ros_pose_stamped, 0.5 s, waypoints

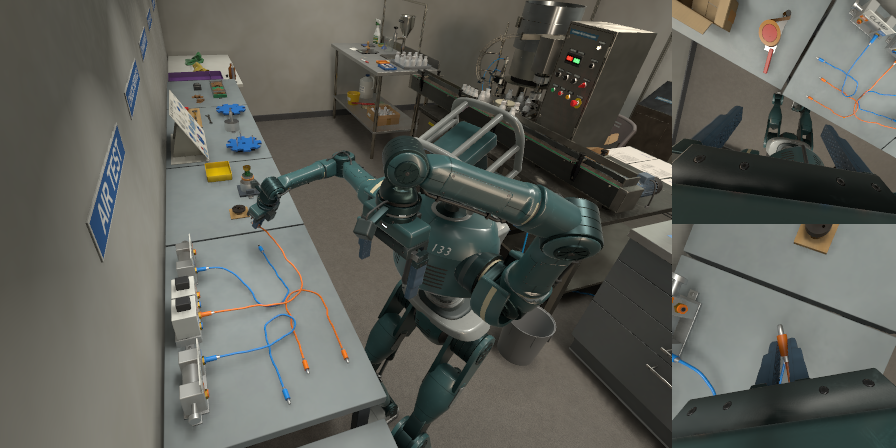R 297 -607 115, 12 -42 -90, -95 -31 1, 12. L 392 140 501, 0 0 -100, 0 -100 0, 110. Base. Camera 777 482 952, -50 -64 -58, -81 59 5
right_pose: {position: {x: 0.2972, y: -0.6068, z: 0.1152}, orientation: {x: 0.790, y: -0.571, z: 0.176, w: 0.135}}
right_gripper: {position: 0.0122}
left_pose: {position: {x: 0.3924, y: 0.1396, z: 0.5010}, orientation: {x: 1.000, y: 0.000, z: 0.001, w: 0.000}}
left_gripper: {position: 0.1100}
base: {forward: 0.0000, left: 0.0000, turn_left: 0.000}

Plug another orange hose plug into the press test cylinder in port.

right_pose: {position: {x: 0.4123, y: -0.6308, z: 0.1112}, orientation: {x: 0.922, y: -0.319, z: 0.203, w: 0.080}}
right_gripper: {position: 0.0000}
left_pose: {position: {x: 0.3925, y: 0.1395, z: 0.5011}, orientation: {x: 1.000, y: 0.000, z: 0.001, w: 0.000}}
base: {forward: -0.0002, left: 0.0001, turn_left: 0.000}
